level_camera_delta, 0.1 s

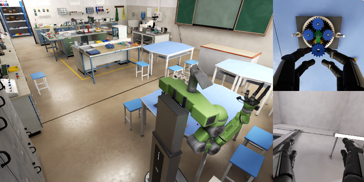R 748 469 804, -5 -99 -11, -89 9 -46, 126, tips 18 -74 147, 18 74 147, -18 74 147, -18 -74 147. L 388 1119 1674, 1 100 -2, -63 2 78, 37, tips 18 26 147, 18 -28 146, -18 -17 144, -18 17 144. Base. Camera 1233, 0 51 86, 100 0 0

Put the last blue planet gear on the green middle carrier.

R501500500500500500500t500500500i500500500m500500500r500500500 L500527499501500500485t500492498i500512497m500500500r500499500 B500500500
